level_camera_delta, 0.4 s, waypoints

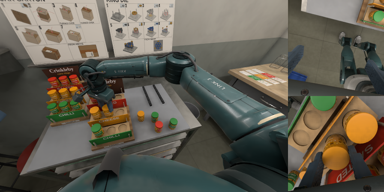R -187 373 313, 0 100 -1, -90 1 43, 43. L -353 158 97, 0 100 0, 96 0 26, 110. Base. Head -15 43. Camera 552, 0 68 73, 100 0 0

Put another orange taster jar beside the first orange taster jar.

R500501500501500500515 L500500500 B500500500
